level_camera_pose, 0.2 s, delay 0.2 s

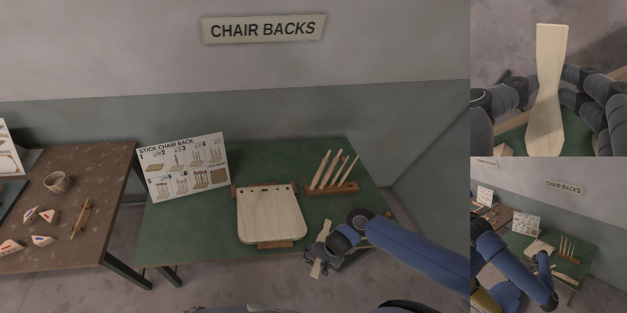R 345 972 258, 2 100 4, -88 0 47, 19, tips 0 -20 176, 15 20 178, -15 21 178. Base. Camera 998, 0 75 66, 100 1 0
R586743315502600504412500547019t500500500i500500500m500500500 B500500500

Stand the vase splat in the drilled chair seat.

R586740315502600503412501547004t500522490i500483493m500484494
